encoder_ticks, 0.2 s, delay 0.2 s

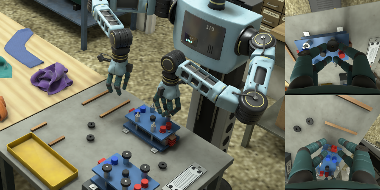R joints 92 47 -93 115 -89 88 48, 420 -147 145, 0 0 -100, -94 -34 0, 27, tips 18 -22 131, 19 22 131, -19 22 131, -19 -21 131. L joints 69 31 -75 119 -104 102 166, 366 57 125, 0 0 -100, 14 99 0, 23, tips 19 20 131, 19 -20 131, -19 -9 128, -19 9 128. Torso joints 743. Base. Camera 1442 819 1125, -63 -52 -58, -68 73 9
3097,2585,987,3360,1030,3045,2595,27,18,-22,131,19,22,131,-19,22,131,-19,-21,131,2833,2398,1198,3402,863,3209,3939,23,19,20,131,19,-20,131,-19,-9,128,-19,9,128,743,0,0,2048

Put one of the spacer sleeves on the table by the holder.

3085,2438,992,3394,1019,3042,2776,28,18,-22,131,19,22,131,-19,22,131,-19,-22,131,2861,2523,1216,3396,908,3188,3378,8,18,12,129,19,-8,127,-19,-9,128,-19,10,128,748,0,0,2048
